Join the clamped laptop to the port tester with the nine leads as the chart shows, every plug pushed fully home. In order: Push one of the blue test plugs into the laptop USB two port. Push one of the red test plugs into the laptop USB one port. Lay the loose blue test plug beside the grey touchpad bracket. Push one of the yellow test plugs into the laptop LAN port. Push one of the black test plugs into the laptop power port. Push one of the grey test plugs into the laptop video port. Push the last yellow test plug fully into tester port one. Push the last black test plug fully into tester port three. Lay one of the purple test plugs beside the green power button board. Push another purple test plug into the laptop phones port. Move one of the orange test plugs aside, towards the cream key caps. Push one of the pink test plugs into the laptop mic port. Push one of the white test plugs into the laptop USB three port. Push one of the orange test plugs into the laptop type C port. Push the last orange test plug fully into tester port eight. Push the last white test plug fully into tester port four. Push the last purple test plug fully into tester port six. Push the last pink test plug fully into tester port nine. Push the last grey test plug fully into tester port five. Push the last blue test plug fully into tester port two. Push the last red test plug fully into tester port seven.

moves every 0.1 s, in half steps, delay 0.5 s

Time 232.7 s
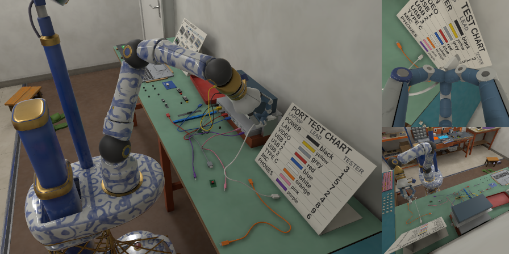C535 R558636458562576520563467430000t500493632i504503632m493505633e456596496

R508468503t500505497i495497496m507496495
R503488502i494496496
Rt500506496i493496495m508495494
Ri493496494m509495493
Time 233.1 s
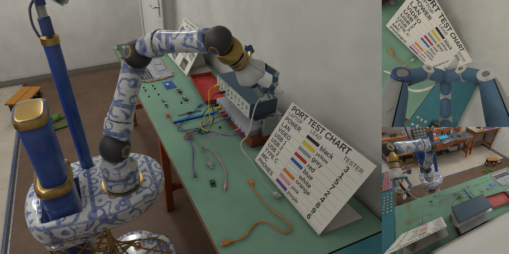C535 R562614460567572516556465425000t500492633i505503632m493504633e457596494

Rt500507495i492495494m509494493
Ri491495493m510494492
Rt500504497i495497496m506496495
Rt500503498i497498498m504497497 B500499500
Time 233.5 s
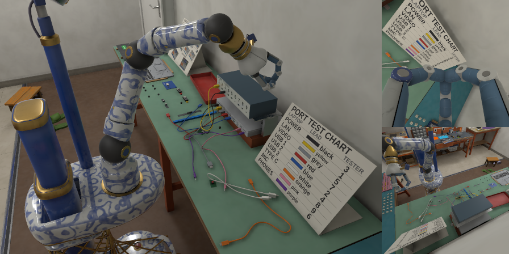C535 R563608461569571515554465423000t500492633i505503632m493504633e459596493

Rt500502498i498499498m503497497 B500494500
B500485500
Rt500502498 B501475499
B501465499
B501458499
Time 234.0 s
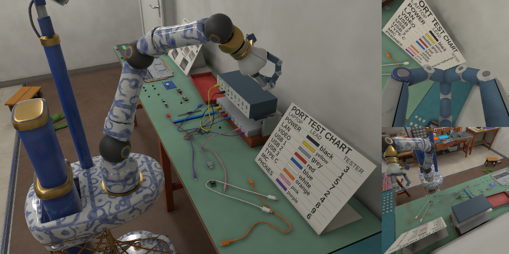C535 R563608461569571515554465423000t500492633i505503632m493504633e458596494

B501451499
B501446499
B501442499
B501440499
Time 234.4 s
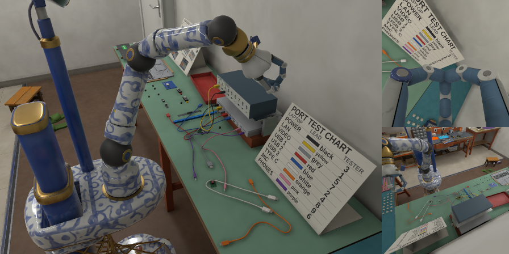C535 R566608454569571515553465423000t500492633i506503632m493504633e461596488

B501441499
B501442499
Rm503498497 B501445499
B501451499
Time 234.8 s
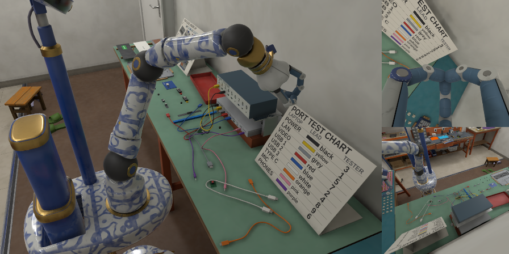C535 R574608434569571515553465423000t500492633i506503632m493504633e468596470

B501458499
B500466499
Rm503498498 B500475500
B500485500
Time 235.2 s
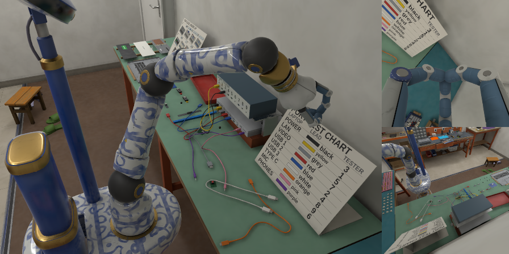C535 R581608414569571515553465423000t500492633i506503632m493504633e477596447

Ri498499499
hold
hold
hold
